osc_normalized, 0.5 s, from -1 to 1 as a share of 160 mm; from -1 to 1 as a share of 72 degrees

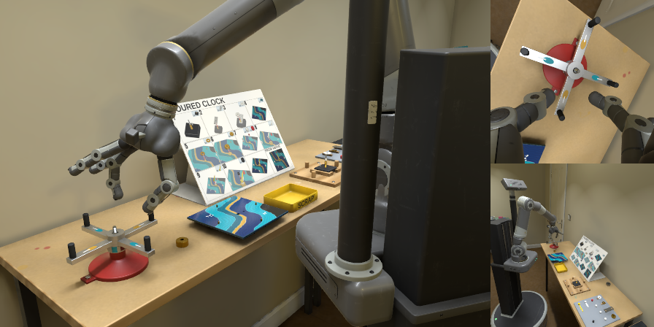R 231 490 1004, 2 36 -93, 52 79 32, 48, tips 0 -37 176, 30 124 157, 0 34 178, -30 120 161. Base. Camera -596 473 1315, 92 -24 -30, -26 -97 -2

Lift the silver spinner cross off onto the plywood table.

[-0.075, 0.196, -0.031, 0.098, 0.284, -0.613, 0.37, 0.000, 0.000, 0.000, 0.000, 0.000, 0.000, 0.000, 0.000, 0.000, 0.000, -0.009, 0.007, 0.000, 0.000, 0.000]
